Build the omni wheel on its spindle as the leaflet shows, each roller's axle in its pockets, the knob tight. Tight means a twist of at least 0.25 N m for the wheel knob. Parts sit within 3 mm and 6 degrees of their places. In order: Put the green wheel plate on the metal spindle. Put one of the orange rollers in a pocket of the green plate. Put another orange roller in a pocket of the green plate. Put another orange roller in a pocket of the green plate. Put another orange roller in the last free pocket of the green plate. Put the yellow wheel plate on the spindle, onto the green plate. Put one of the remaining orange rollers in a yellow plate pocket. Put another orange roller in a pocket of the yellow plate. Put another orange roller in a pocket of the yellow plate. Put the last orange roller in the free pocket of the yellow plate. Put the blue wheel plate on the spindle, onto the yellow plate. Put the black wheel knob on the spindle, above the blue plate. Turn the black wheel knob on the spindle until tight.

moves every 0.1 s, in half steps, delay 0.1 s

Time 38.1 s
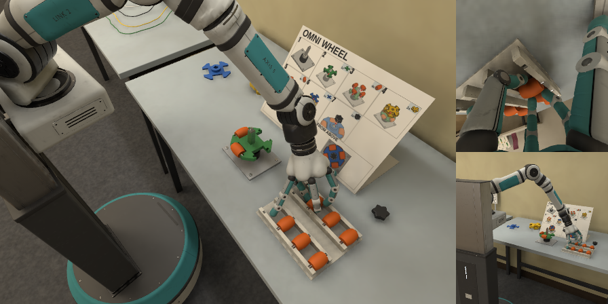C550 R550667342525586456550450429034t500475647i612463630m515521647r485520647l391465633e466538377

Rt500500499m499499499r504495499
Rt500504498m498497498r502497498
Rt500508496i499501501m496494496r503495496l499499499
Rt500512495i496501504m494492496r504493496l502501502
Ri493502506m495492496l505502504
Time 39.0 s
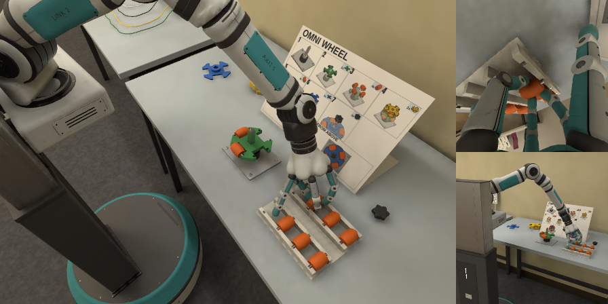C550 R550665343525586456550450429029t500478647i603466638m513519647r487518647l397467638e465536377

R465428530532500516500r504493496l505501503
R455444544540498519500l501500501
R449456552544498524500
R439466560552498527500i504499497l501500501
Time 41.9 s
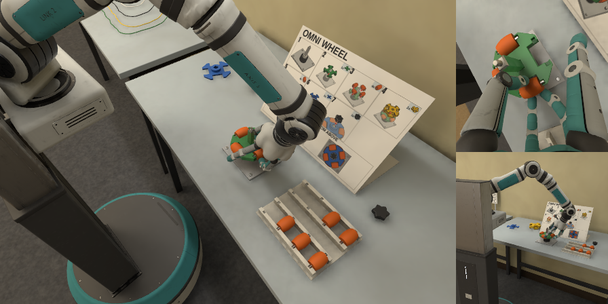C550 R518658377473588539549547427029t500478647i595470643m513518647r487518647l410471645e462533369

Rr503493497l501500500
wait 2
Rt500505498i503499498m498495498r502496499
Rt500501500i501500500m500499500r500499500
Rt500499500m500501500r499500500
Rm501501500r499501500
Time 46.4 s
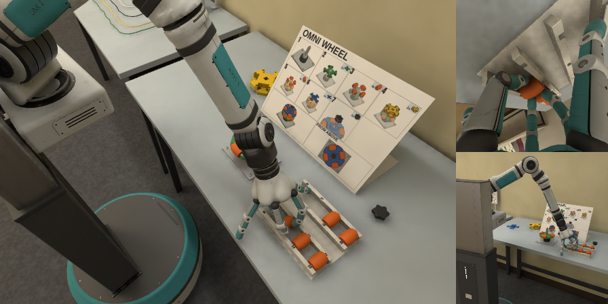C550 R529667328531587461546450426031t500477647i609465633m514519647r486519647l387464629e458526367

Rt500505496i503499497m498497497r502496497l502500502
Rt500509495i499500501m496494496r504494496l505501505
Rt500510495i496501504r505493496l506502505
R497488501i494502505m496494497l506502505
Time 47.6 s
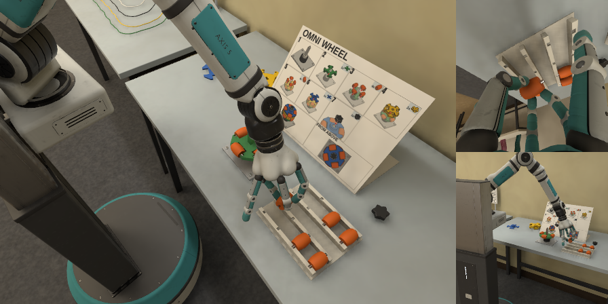C550 R528651338524591467566460436029t500478646i598468641m514519646r487519647l402468641e450515372

R493462576504458537500i496502502l503501501
R491464586506452542500
R491462601507440549500i499500500l505502502
R491464616508432556500i497501501l504501502
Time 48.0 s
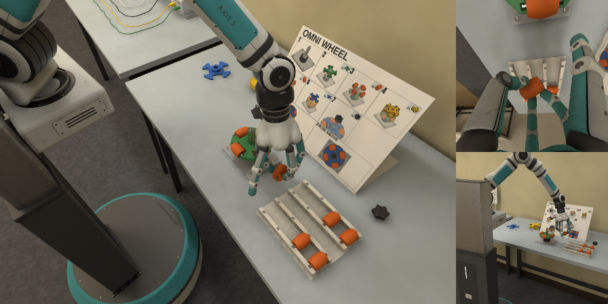C550 R526643354509596474590481460029t500478646i594470643m513519646r487519646l407470643e448512379

R491470625507430558500
R491488625508432556500i496501502r503493497
R489514620507438553500
R489542600506446546500
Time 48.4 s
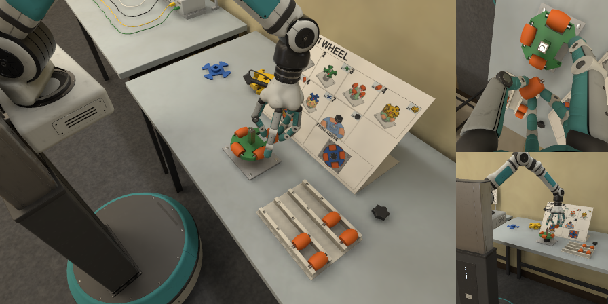C550 R524638380481595477597521509029t500478646i591471644m513519646r487519646l411471645e453517390

R493560565505460533500
R495562531504474521500
R495546511501484512500
R497526501500492504500
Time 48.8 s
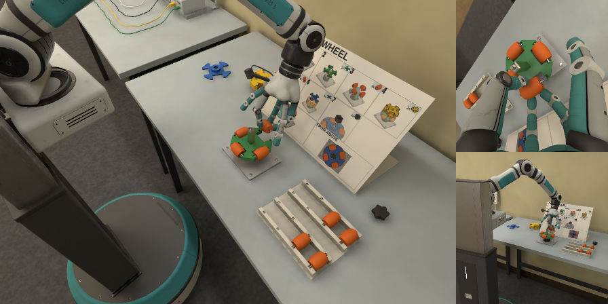C550 R522649395465589471581544538029t500478646i589471645m513519646r486519646l411471645e463533399

R498508499
R498502499500500500500
hold
hold
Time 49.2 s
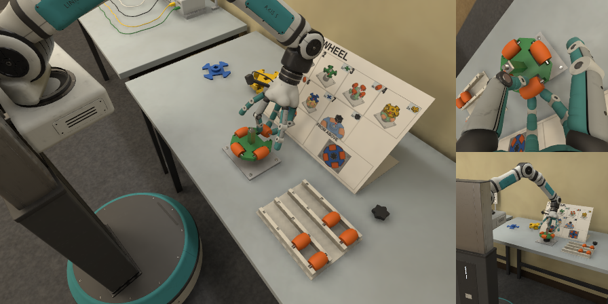C550 R522652395464588470578546541029t500478646i589471645m513519646r486519646l411471645e464536400

R498502499504500502500
R498506499505498502500
R498508499
R497506501502500501500
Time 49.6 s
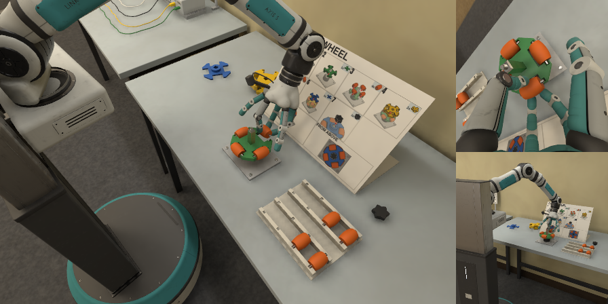C550 R522653395463588472577546543029t500478646i589471645m513519646r486519646l411471645e465537399

R497506501505500504500
R499506497508500506500
R500508496512500507500m497493497
R502508495513500506500
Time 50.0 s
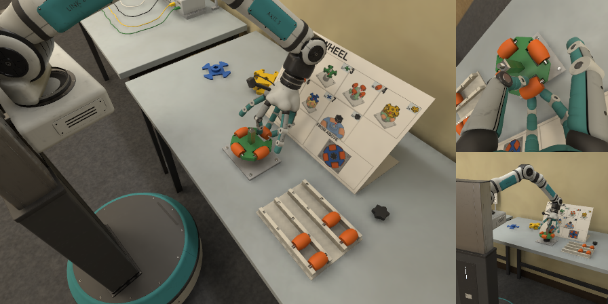C550 R522655396460588475576547545029t500478646i589471645m513519646r486519646l411471645e466539398

R501508498507500503500
R498508499
R498506499
R498504499
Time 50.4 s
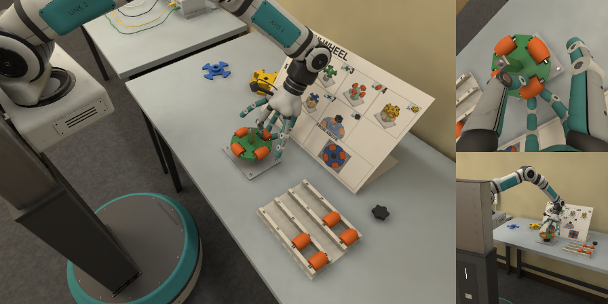C550 R522657395458588480575547547029t500478646i589471645m513519646r486519646l411471645e468541397

hold
hold
hold
Rt500504498m499496498r502497498
R498498499499500502500t500499500m500499500r500499500
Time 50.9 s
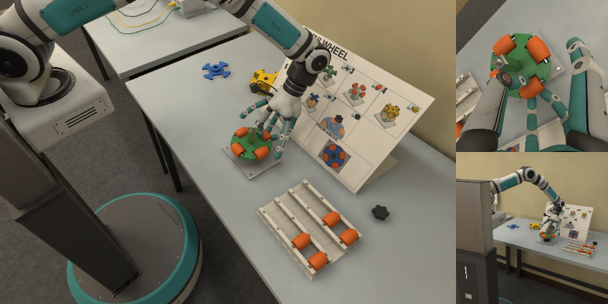C550 R522658395458588480575547547029t500478647i589471645m513519646r486519646l411471645e468542397

Rm500501500r500501500
R496498500500500500500m500501500r499501500
Rt500500499m501501500r499501500
R498496499t500499500m501501500r499501500
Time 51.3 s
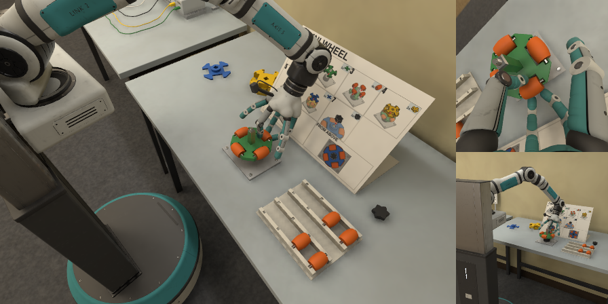C550 R522658395457588479574547547032t500476647i589471645m514520647r486520647l411471645e468542397

R505484502t500495500i502500499m504504500r497504500l498500499
R511468509501502498500t500491500i512496493m505506500r495506500l488496493
R516444524500508485500t500489500i516495490m506509500r494509500l484495491
R510428542498514471500t500489500i515495490m507509500r493509500l484495490
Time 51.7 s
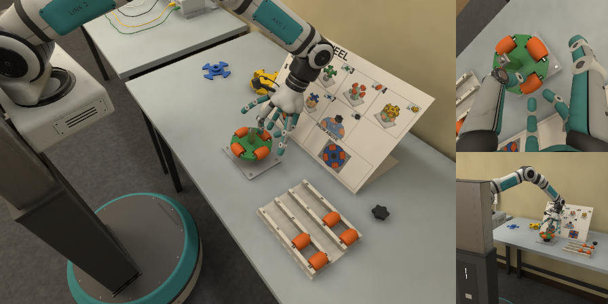C550 R524654397458589480576546546044t500469647i595469642m518524647r482524647l405469642e467541397

R486432572499522458500t500489500i512496491m507510500r493510500l488496491
R461448599501532452500t500489500i508497493m507510500r493510500l492498493
R444464609505542454500t500489500i506498495m507510500r493510500l494498495
R439478611509550458500t500489500m507509500r493510500
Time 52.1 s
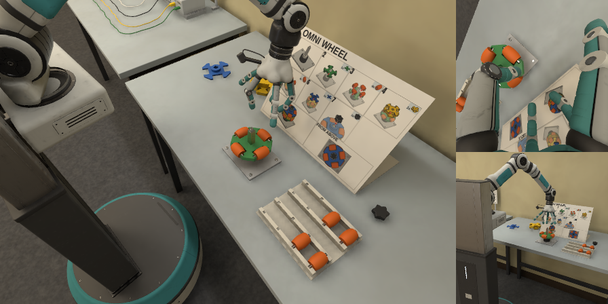C550 R521642414484598485594519529073t500455647i610464632m526536647r474536647l390464632e455521402

R448484613513558464500t500489500m507509500r493509500
R464486617518562469500t500493500
R487488621521568477500
R506488621521570483500r499501500
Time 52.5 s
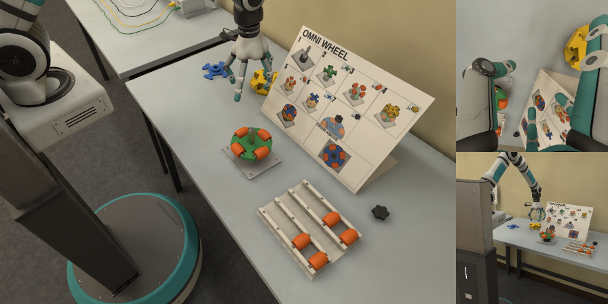C550 R512639439507600497599493487096t500444647i612463629m533545647r467545647l387463629e440508408

R532488617520572489500
R549494613519572495500
R555518605515570505500
R553544593508566512500
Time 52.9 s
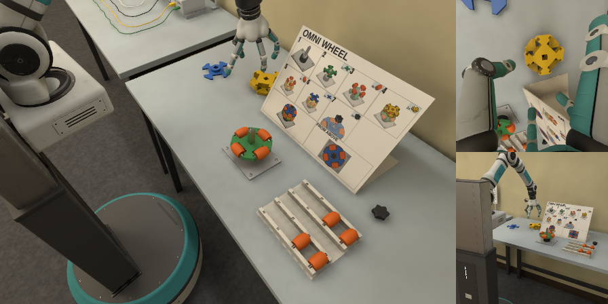C550 R520637464514599505578492437097t500443647i612463629m534546647r466546647l387463629e440512417

R541572566502556516500
R524586539496544518500
R511572514496530514500
R504546502499518508500
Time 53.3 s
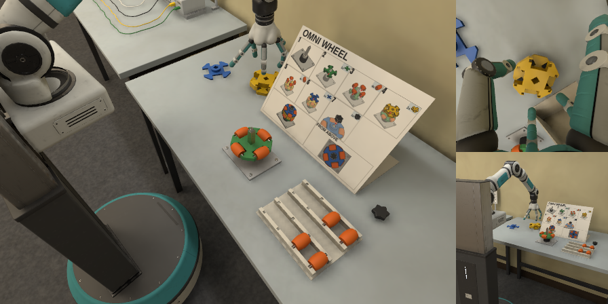C550 R527653477502600501549499413098t500443647i612463629m534546647r466546647l387463629e452533428

R499520497
R499506497500502500500
hold
R499498497500500500500
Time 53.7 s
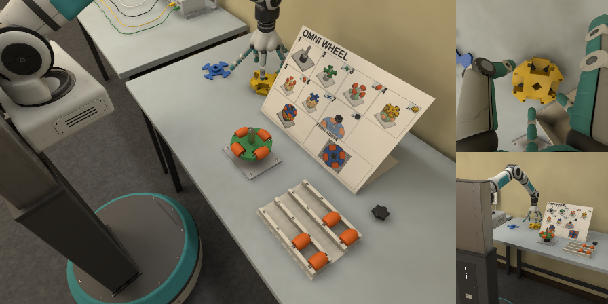C550 R527657478500600500544500410098t500443647i612463629m534546647r466546647l387463629e454540430

R499498497
hold
hold
R502498496
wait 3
